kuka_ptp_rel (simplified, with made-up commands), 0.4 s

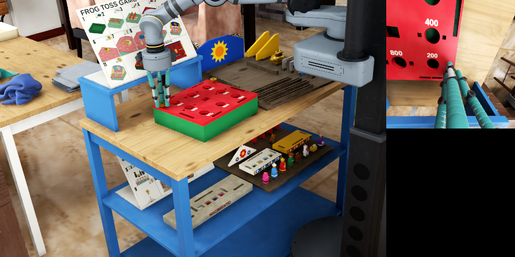R joints -17 -30 73 49 -19 69 157, 551 413 95, 0 0 -100, -78 62 0, 25. Torso joints 852. Base. Camera -752 1366 816, 68 -57 -46, -67 -74 -8

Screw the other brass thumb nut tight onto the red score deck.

PTP_REL {A1 -0.07, A2 0.01, A3 -0.10, A4 0.24, A5 0.00, A6 -0.23, A7 -21.01}
GRIP(44.4)
